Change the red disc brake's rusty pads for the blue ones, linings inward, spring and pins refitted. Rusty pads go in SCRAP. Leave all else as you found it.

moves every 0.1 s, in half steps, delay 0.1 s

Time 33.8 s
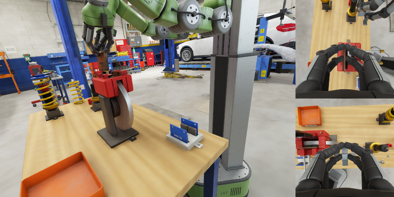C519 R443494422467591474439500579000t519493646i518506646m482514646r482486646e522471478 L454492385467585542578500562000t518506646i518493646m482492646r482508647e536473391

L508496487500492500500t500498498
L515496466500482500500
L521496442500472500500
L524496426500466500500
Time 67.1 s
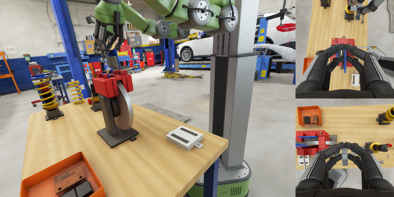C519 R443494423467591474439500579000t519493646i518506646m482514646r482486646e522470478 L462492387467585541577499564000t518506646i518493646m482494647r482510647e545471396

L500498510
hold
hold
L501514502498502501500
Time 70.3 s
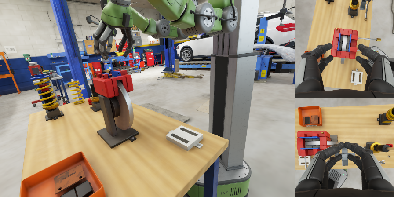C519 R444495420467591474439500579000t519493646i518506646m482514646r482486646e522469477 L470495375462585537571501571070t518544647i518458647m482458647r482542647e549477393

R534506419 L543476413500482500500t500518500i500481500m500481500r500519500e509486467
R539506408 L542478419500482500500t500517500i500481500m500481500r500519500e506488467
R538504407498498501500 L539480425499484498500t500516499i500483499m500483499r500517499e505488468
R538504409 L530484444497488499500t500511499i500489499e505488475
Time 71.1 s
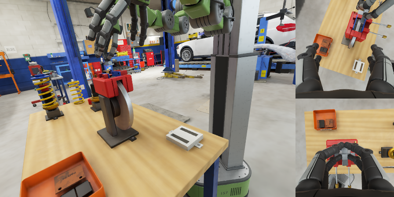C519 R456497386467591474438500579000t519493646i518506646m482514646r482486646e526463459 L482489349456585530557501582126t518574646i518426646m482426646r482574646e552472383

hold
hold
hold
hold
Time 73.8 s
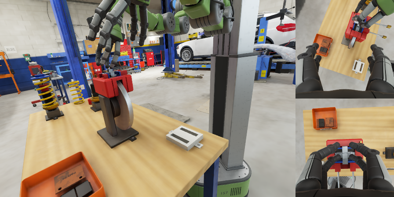C519 R457504384466591474439500579021t519481647i518519647m482519646r482481646e527465458 L481489349456585530557500582126t518574647i518426646m482426646r482574646e553472383

R557476556t500506500i500495500m500495500r500505500
R568494565502498499500t500506500i500495500m500495500r500505500
R570506568t500506500i500495500m500495500r500505500
R564506563t500506500i500495500m500495500r500505500
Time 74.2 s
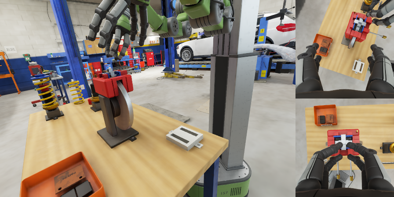C519 R467498394466590473438500579007t519489647i518513647m482514646r482487647e534472466 L482489349456585530557500582126t518574647i518426646m482426646r482574646e553472383

R551506550t500505500i500495500m500495500r500505500
R535504534i500495500m500495500r500505500
R517502518i500495500m500495500r500505500
R507500507t500503498i500496498m500497499r500503499 L501498502
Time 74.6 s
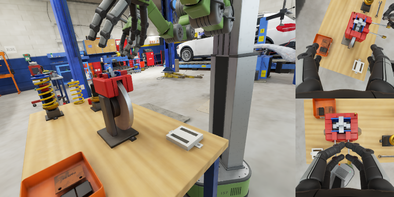C519 R478499404466590474438500579000t519495647i518508647m482508647r482492647e542478474 L482489349456585530557500582126t518574647i518426646m482426646r482574646e552472383

Rt500505498i500493497m500495498r500505498
Ri500494497
R506500506t500505498i500493497m500495498r500505498
R519504521
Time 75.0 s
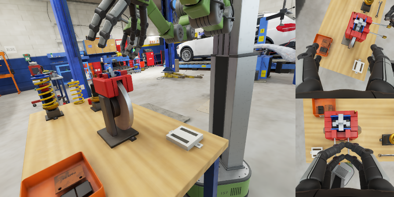C519 R478500405467591474438500579000t519495647i518507647m482507647r482494647e542478475 L481489349456585530557500582126t518574647i518426646m482426646r482574646e552472383

R536510539
R553516561t500504498i500494498
R565524572
R559538566500500500500t500503498
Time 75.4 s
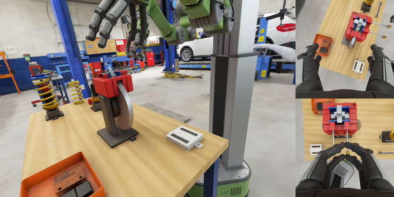C519 R486502414467591474438500579000t519495647i518507647m482507647r482494647e551485485 L481489349456585530557500582126t518574647i518426646m482426646r482574646e552472383

R544550550i500494497
R518556524
R498550501
R485530488i500495498m500496498
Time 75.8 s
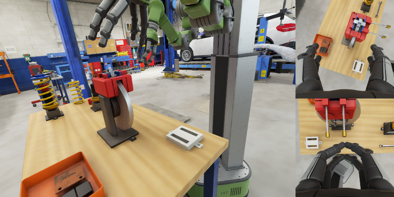C519 R493511422467590473438500578000t519495647i518507647m482507647r482494647e556491492 L482489349456585530557501582126t518574647i518426646m482426646r482574646e552472383

R484510487
R485504488
R486504490t500503498i500496498r500504498
R482506488t500509496i500487494m500488494r500513494
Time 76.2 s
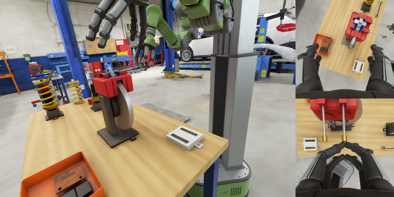C519 R490515419467591474438500579000t519495647i518507647m482507646r482494647e554492490 L481489349456585530557500582126t518574647i518426646m482426646r482574646e552472383

R471504479t500522487i500469480m500470481r500530480
R460502469t500533476i500456463m500457464r500543463
R454500464t501533474i500454460m500456461r500544461
R451498463t501532475i500455461m500456462r500543462
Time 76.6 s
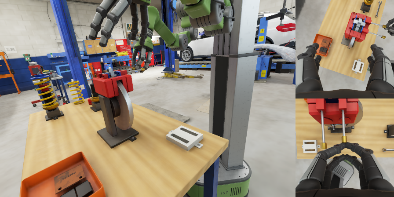C519 R485517415467591474438500579000t518497645i518506646m482505645r482496645e551491486 L482488350456585530557501582126t518574647i518426646m482426646r482574646e552472383

R451496463t501532476i500454461
R460494469m500457463
R469496475
R473496482
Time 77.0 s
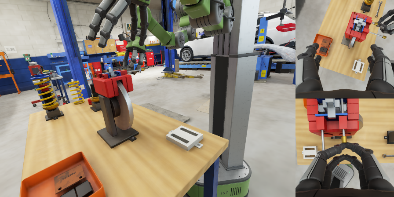C519 R477517408468591474438500579000t518498645i518506646m482505645r482496645e544487479 L482489349456585530557501582126t518574647i518426646m482426646r482574646e552472383

R478496486
R484496491
R489496495
R505496504
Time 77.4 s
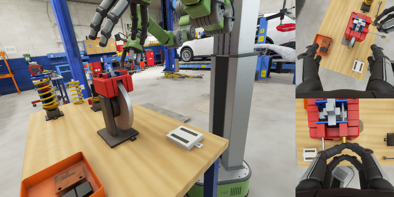C519 R474517406467591474438500579000t517498645i518506646m482505645r482496645e542486477 L482488350456585530557501582126t518574647i518426646m482426646r482574646e552472383

R522496514
R523498516t501533476
Rt500532476
hold
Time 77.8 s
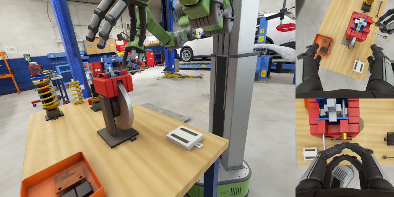C519 R476517408467591474438500579000t518498645i518506646m482505645r482496645e545488480 L481489349456585530557500582126t518574647i518426646m482426646r482574646e552472383

hold
hold
hold
R500500500
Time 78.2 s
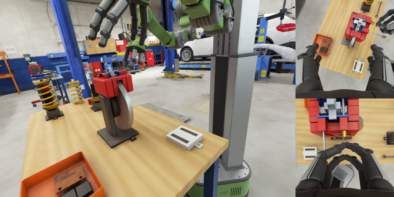C519 R477517409467591474438500579000t518498645i518506646m482505645r482496645e545488480 L482489349456585530557501582126t518574647i518426646m482426646r482574646e552472383

R500500500t500527481i500459469m500462471r500537470
Rt500521486i500467478m500470479r500530479
R504498502t500515491i500475485m500478486r500522486
Rt501508495i500485492m500488493r500512493
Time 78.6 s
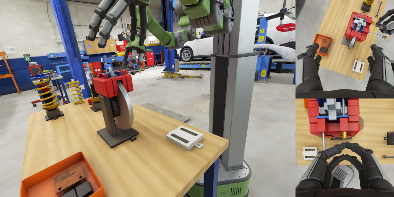C519 R477517408467591474438500579000t518497645i518506646m482505645r482496645e545488479 L481489349456585530557500582126t518574647i518426646m482426646r482574646e552472383

Rt501501499i500495498m500498498r500502498
R520498515t500499499i500498499m500501499r500499499
R553500536t500500499i500499499
R582500550
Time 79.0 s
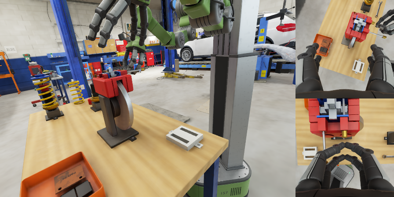C519 R478517409467591474438500579000t519494646i518507646m482507645r482494645e546488480 L481489349456585530557500582126t518574647i518426646m482426646r482574646e552472383

R594500553m500499500
R587500528i500498499
R569504487t500498501i500501502m500503502r500497502
R542506462m500502502
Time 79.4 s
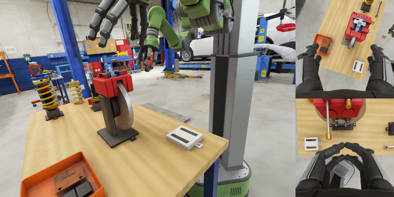C519 R495517418466590473438500578000t518494645i518507646m482508645r482493645e557493491 L482489349456585530557501582126t518574647i518426646m482426646r482574646e552472383

R515506461i500500501m500501501r500499502
R495502472t500500501i500499500m500498501r500501501
R488500482t500501500i500498499m500497500r500503500
R486496490t500502500m500496500r500503500
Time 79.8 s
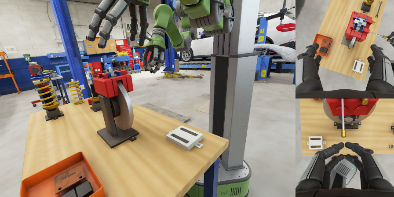C519 R500518410467591474438500579000t518492646i518508647m482509647r482491647e557493487 L481489349456585530557500582126t518574647i518426646m482426646r482574646e552472383

R486492493t500511494i500480490m500482490r500519490
R483492490t500524484i500464474m500466475r500535475
R475492481t500530479i500457465m500459466r500542465
R462494473t501531477i500456461m500458463r500544462
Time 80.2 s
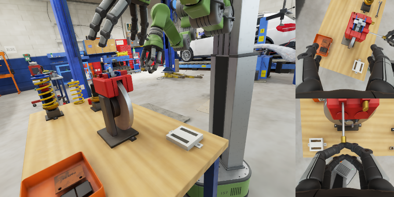C519 R497518408467591474438500579000t518495645i518505646m482505645r482495646e555491484 L482488350456585530557501582126t518574647i518426646m482426646r482574646e552472383

R455496465
R451496463
R451496463t501531478i500455462m500458464
R457496469
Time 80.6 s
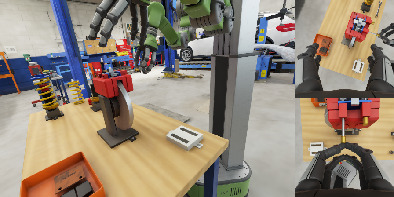C519 R489517402467591474438500579000t518496644i518505645m482504645r482495645e549489477 L482489349456585530557501582126t518574647i518426646m482426646r482574646e552472383

R464496476
R472494480
R476496482
R482496488
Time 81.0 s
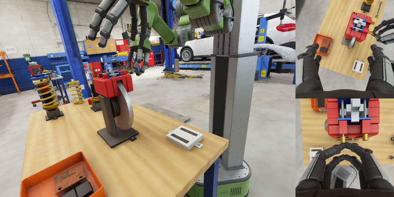C519 R483517397467591474438500579000t518496644i518505645m482504645r482495645e545486472 L482489349456585530557501582126t518574647i518426646m482426646r482574646e552472383

hold
R486496490
hold
hold
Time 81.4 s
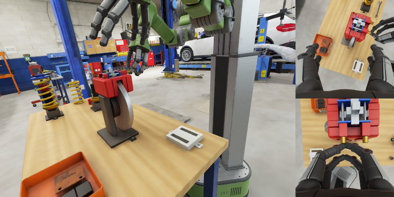C519 R482517396467591474438500579000t518496644i518505645m482504645r482495645e544485471 L482488350456585530557501582126t518574647i518426646m482426646r482574646e552472383

hold
R504494507t501524485i500461471m500463473r500538472
R525490522t501491505i500496500m500498501r500502500
R548482542t500448508i500550507m500550507r500450507
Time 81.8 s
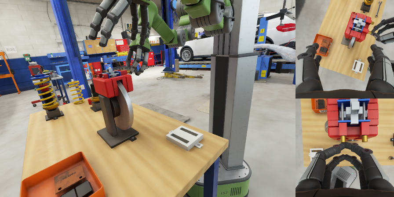C519 R484516398467591474438500579000t518494645i518505646m482505645r482495646e546486474 L481489349456585530557500582126t518574647i518426646m482426646r482574646e552472383

R565466560t500439504i500569501m500568502r500435502
R559436566t500445497i500564498m500563498r500437498
R546414561t500470493
R530406552
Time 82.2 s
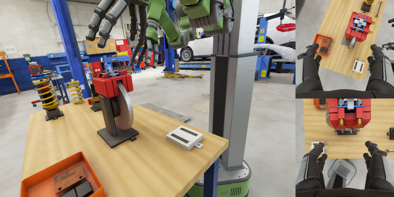C519 R494505409466590473438500578123t518430648i518570648m482570648r482431648e553486482 L482488349456585530557501582126t518574647i518426646m482426646r482574646e552472383

R523414545
R516432535
R514452524t500501500
R510474515
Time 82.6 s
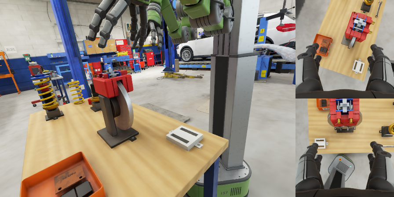C519 R498492416467590473438500578126t518425646i518573647m482574647r482426647e554481485 L481489349456585530557500582126t518574647i518426646m482426646r482574646e552472383

R506488508
hold
hold
hold
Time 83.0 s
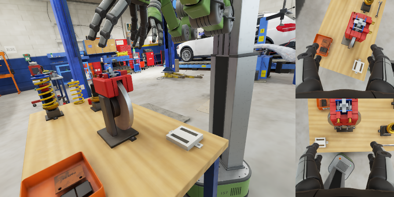C519 R499490417467591474438500579126t518426647i518573647m482574647r482426647e554479485 L482489349456585530557501582126t518574647i518426646m482426646r482574646e552472383

hold
hold
R504496502
hold
R502498503
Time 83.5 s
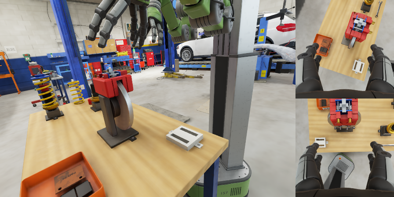C519 R498490417467591474438500579126t518426647i518573647m482574647r482426647e554478485 L481489349456585530557500582126t518574647i518426646m482426646r482574646e552472383

hold
hold
hold
hold
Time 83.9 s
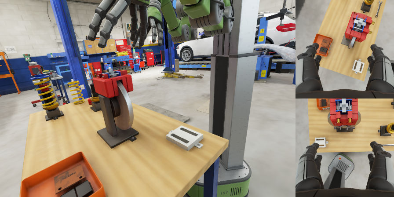C519 R498490417467591474438500579126t518426647i518573647m482574647r482426647e554478485 L481489349456585530557501582126t518574647i518426646m482426646r482574646e552472383

hold
hold
hold
hold
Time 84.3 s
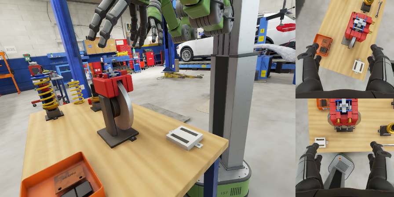C519 R498490417467591474438500579126t518426647i518573647m482574647r482426647e554478485 L481489349456585530557501582126t518574647i518426646m482426646r482574646e552472383

done
